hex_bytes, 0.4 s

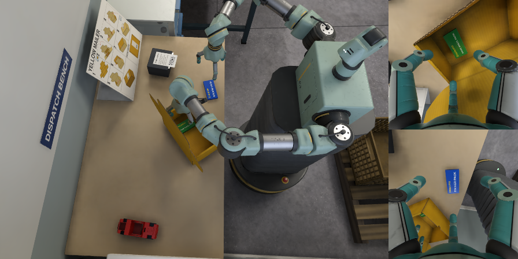R 98 1106 738, -1 100 1, 93 1 -36, 115, tips 0 -66 147, 56 33 147, -57 33 146. L -35 1135 502, 0 100 0, 56 0 -83, 88, tips 0 52 147, 45 -26 147, -45 -26 147. Base. Camera 1278, 1 94 35, 100 -1 0

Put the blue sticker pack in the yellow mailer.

773897A027E87F048E2F280080080080080080080080080080080080080080080060F800800800800800800800800800800800800
